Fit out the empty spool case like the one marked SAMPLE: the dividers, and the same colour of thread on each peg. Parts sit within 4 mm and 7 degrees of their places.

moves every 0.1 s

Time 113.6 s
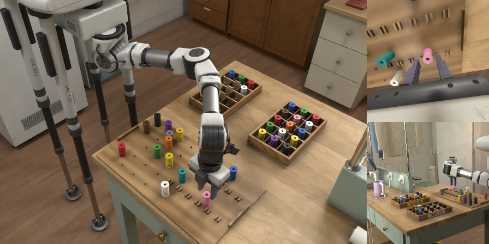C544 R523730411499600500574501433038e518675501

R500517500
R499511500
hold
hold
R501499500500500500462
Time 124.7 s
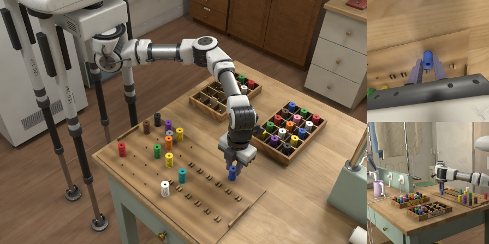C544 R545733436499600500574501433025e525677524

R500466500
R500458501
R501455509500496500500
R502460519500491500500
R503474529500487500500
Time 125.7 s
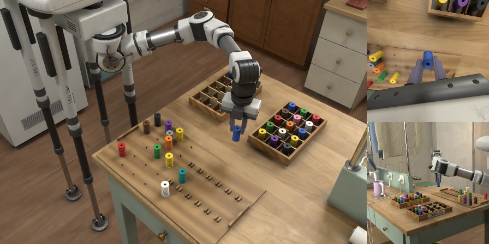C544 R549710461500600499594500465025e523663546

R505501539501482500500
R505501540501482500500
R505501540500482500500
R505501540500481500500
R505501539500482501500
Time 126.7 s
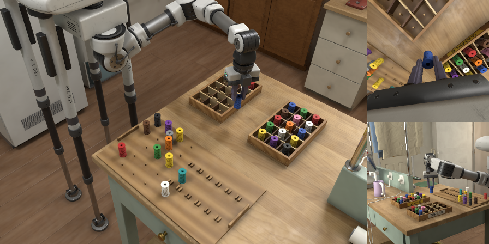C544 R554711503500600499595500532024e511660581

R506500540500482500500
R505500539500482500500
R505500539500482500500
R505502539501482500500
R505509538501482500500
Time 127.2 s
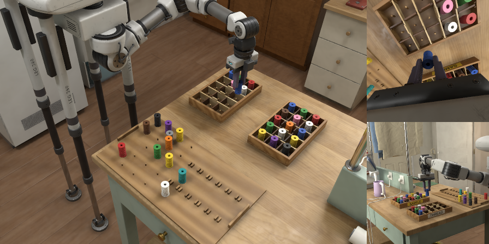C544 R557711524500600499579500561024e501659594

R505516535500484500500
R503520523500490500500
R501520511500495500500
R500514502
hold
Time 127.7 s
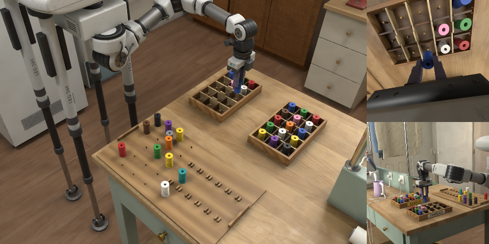C544 R558720534500600499568500574024e497663600

hold
hold
R500508501
R500517501
R500521501
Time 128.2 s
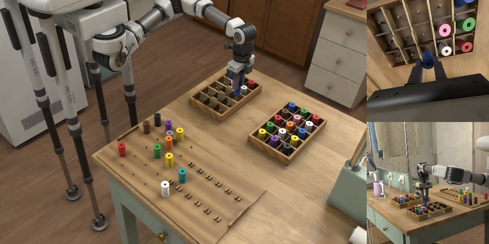C544 R558725534500600499568500574024e498665601

R499519501500501500500e502513503
R499516501
R500514500
R500514500
R500514500
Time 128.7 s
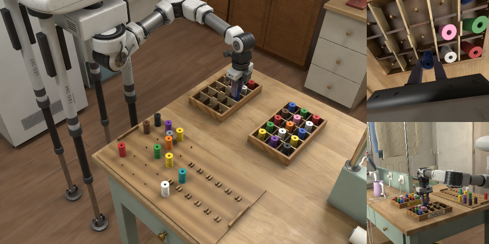C544 R558733534500600499568500573024e498670602

R500509500
R500503500
hold
hold
R500501500500500500511
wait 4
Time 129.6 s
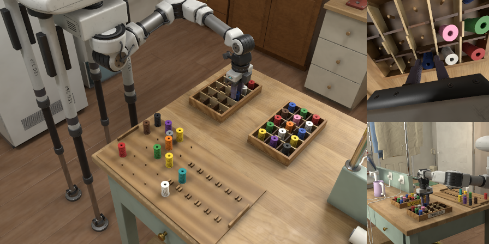C544 R558735534500600499568500573036e499671602

hold
R500494500
R500484500
R496474495500502500500
R488467488500505500503
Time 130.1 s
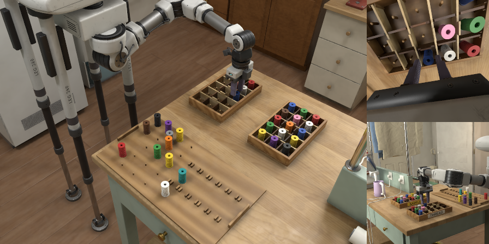C544 R558729534500600499569500572035e498668601

R477472477500510500500
R467485467500515500500
R461496461500518501500
R459500460500518501500
R459501460500518500500
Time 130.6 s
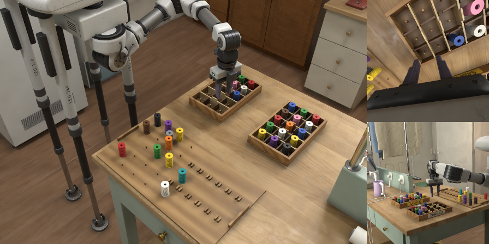C544 R541721517500600500586500552038e500663597

R459501460500519500500
R459500460500519501500
R459500460500518501500
R460500460499518501500
R460500460499518500500
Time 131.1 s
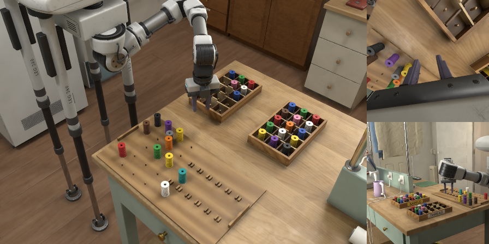C544 R519721496500600500598500520038e509661585

R459500460500518500500
R459500460500518501500
R460501460500518501500
R461502461499518500500
R468507469499514500500
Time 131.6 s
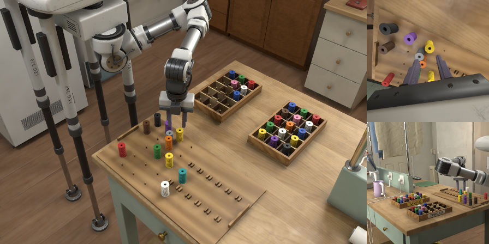C544 R497721475500600500599500486038e518659562

R481515482500509500500
R492516493
R498508498
hold
R500500500
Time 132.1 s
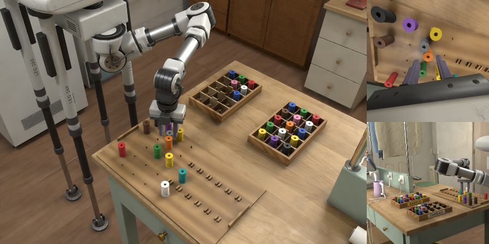C544 R492726470500600500598500479038e521660555

hold
hold
hold
R501500500
hold
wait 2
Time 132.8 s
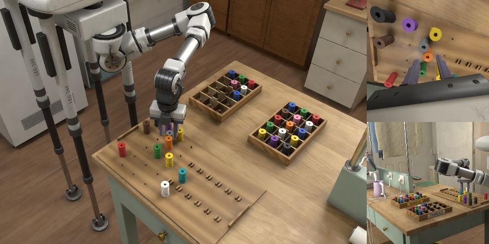C544 R492727470500600500598500479038e521660555

R501505501
R501511502
R501514502
R500513500
R500508500
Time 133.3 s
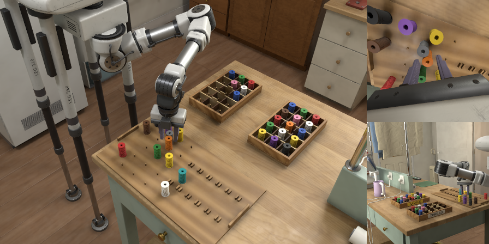C544 R492732470500600500598500479038e521662555

R500503500
hold
R500500500499501500462
hold
R500500500500500500500
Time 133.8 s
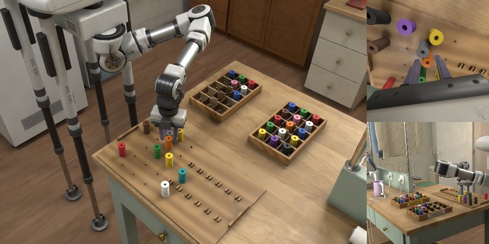C544 R493732470500600499598500478029e521663556

hold
hold
hold
R500498500
R500489500
R500478500
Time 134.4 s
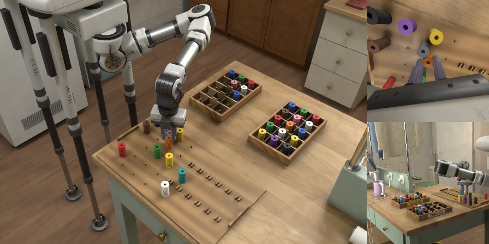C544 R493731470500600499598500478024e521662556

R500465500e496490503
R501455501e500501503
R508455510500502500500e499505512
R517462521500505501500
R526477534500507501500e487499540
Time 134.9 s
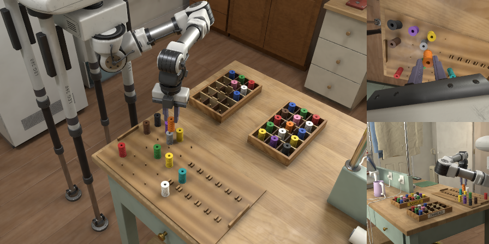C544 R496710475500600499597500475024e519661562

R532491542501508500500e485505547
R535500545501509500500e485515547
R536502545500510500500
R536502546500510500500e479514543
R536501546501509499500e474501540
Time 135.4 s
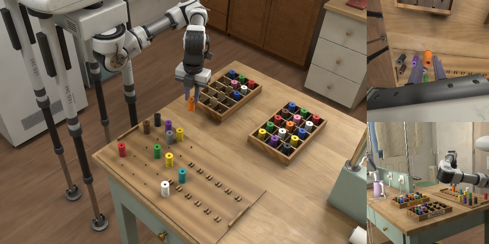C544 R514708498499600499591501459024e510668586

R536501546501509499500e472495535
R536502545500510500500e474499531
R535502545500510500500e473496528
R535501546501510499500e477498522
R535501546501509499500e481502518
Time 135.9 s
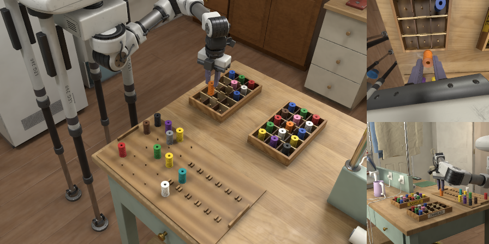C544 R533709522499600500583500444024e497667603

R535502545500509500500e481496515
R533508542500509500500e485498512
R529514537501508499500
R519521524500505499500
R509522511500503499500
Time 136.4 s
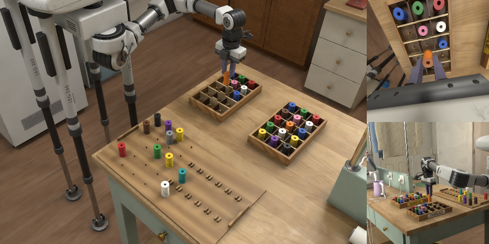C544 R549715542499600499574500433024e490670609

R503514503
R500505500
hold
hold
R500508500
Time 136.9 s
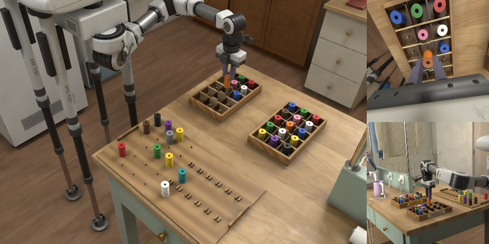C544 R549718543500600500573500432024e490672610

R500517501
R500521502
R500518502
R500516500
R500514500
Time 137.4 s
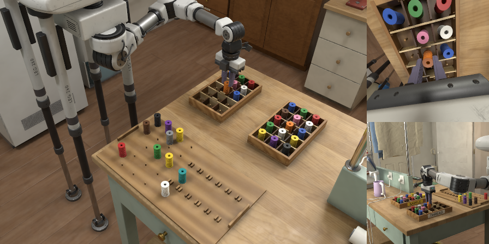C544 R549727543500600500573500432024e490676611

R500514500
R499514500
R500509500
hold
hold
hold
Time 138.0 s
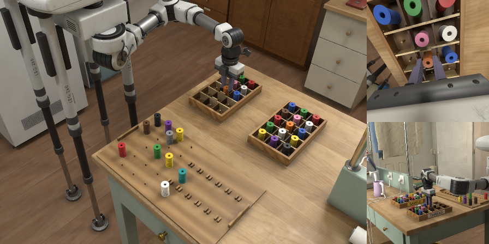C544 R549733543500600500573500432023e490679611

R500501500500500501510
R500501500500500501507
hold
hold
R500500500
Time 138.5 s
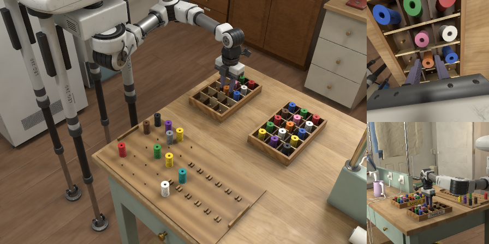C544 R549733543499600500573500432030e490679611

hold
R500494500500500500504
R500485500
R494476495500500499508
R484472486
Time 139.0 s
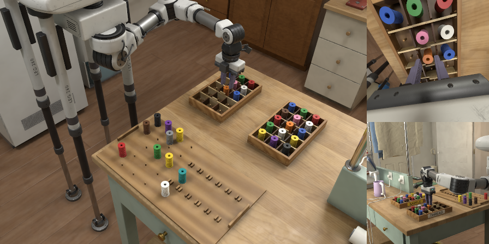C544 R548727542500600499573500432030e490676611

R472477476500500500500
R463489468
R459497465
R458500464
R457500463
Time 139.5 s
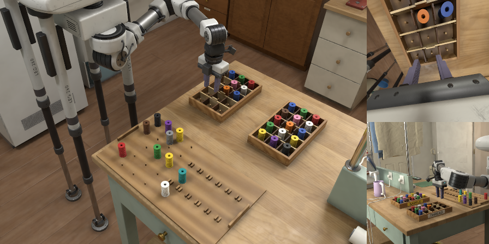C544 R530721527500600500573500432038e492670608

R457500463
R458500463
R458500464
R457500464
R457500463
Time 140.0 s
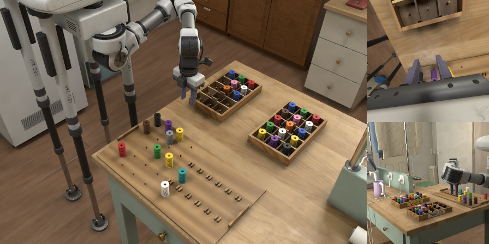C544 R507721508500600500573500432038e501664597

R458500463
R458500464e526491458
R458500464e528498452
R457500464e527498446
R457500464500499501500e527502440
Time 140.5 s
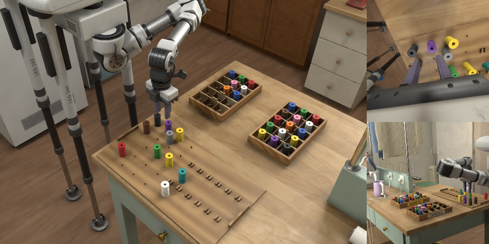C544 R484721488500600500573500432038e515659573

R458500464e521499436
R458500463e516501432
R458500463e511503429
R458501464e504501430
R459503466e500508431
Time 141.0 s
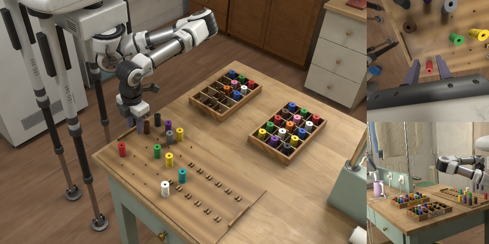C544 R462721469499600500574500433038e522659536

R467508473e498512444
R481515483
R492515493
hold
R500502500
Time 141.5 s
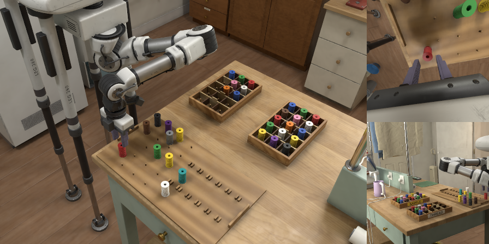C544 R452726461499600500574501433038e521663519

hold
hold
R501507501
R501514502
R501518502500500499500
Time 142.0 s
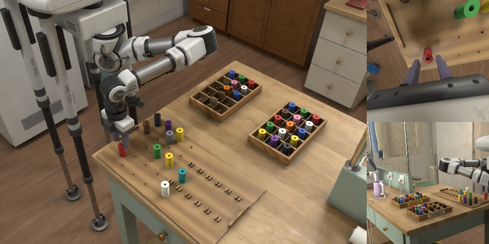C544 R452730462499600500574501433038e521664520

R500517501
R500511500
hold
hold
R500500500500500500462
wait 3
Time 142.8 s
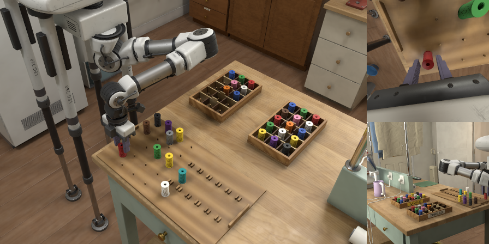C544 R452734462500600500574500433038e522666519

hold
hold
hold
hold
R500498500
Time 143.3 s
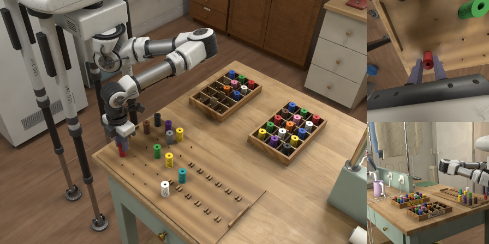C544 R452734462500600500574500433025e522666519

R500490500
R500479500
R500466500
R501457500
R508456505500497500500
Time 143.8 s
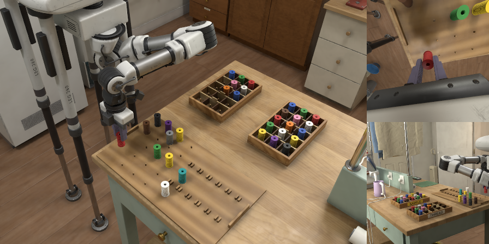C544 R453719462500600499574500433025e520660521

R518460512500492500500
R531474520500487501500
R540489526500484501500
R543499529501482500500
R543501531501481499500
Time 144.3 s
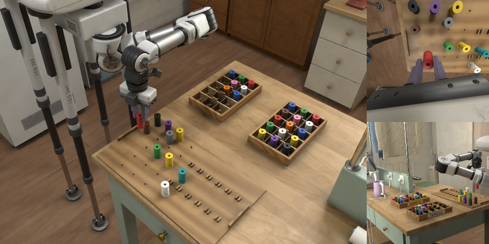C544 R471710474499600499589500455025e522660546

R542501531500481500500e495515557
R541501532500482500500
R540501534501482500500
R538501535501481500500
R536501536501481499500
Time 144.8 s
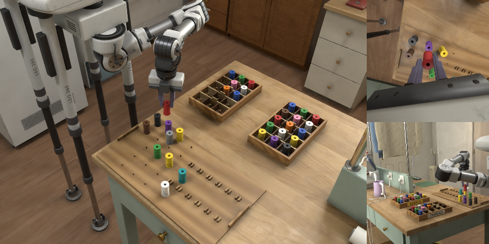C544 R492710492499600499599501488025e516667576

R536501537501482499500
R535501538500482500500e467495547
R534501539500481500500e464491544
R532500540500481500500
R532500541500482500500
